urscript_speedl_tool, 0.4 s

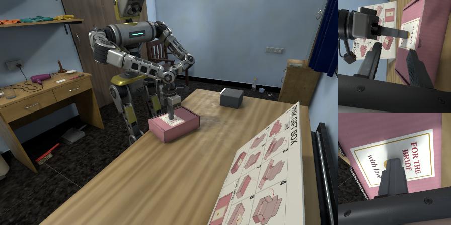R -17 450 747, 0 100 0, 56 0 -83, 0. L -56 398 877, 19 18 -97, -3 98 17, 40. Base. Camera 528, -3 49 87, 100 6 0

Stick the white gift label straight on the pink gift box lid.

speedl(in_tool([-0.001, -0.003, -0.012, 0.00, 0.00, 0.00]), a=5) # right
rq_move(255) # right
speedl(in_tool([0.000, -0.001, 0.000, 0.00, 0.00, 0.00]), a=5) # left
rq_move(162) # left
set_base([0.000, 0.000, 0.000])
